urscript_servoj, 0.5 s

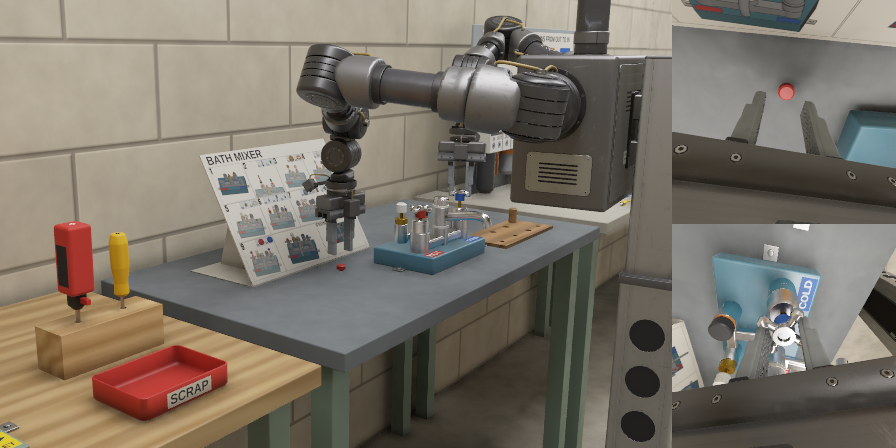R joints 113 30 -113 136 -62 8 86, 380 -174 972, -4 11 -99, -95 -30 0, 31. L joints 99 13 -117 93 -64 7 -24, 536 123 875, 1 0 -100, -24 -97 0, 39. Torso joints 728. Base. Camera -345 1536 1304, 52 -82 -22, -84 -54 1
servoj([1.9783, 0.5321, -1.9655, 2.3691, -1.0820, 0.1312, 1.5029]) # right
rq_move(184) # right
servoj([1.7259, 0.2304, -2.0473, 1.6230, -1.1183, 0.1213, -0.4231]) # left
rq_move(164) # left
set_torso([0.728])
set_base([0.000, 0.000, 0.0000])

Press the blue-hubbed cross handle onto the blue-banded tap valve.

servoj([1.9614, 0.5290, -1.9712, 2.3658, -1.0816, 0.1118, 1.4990]) # right
rq_move(207) # right
set_base([0.000, 0.000, 0.0001])
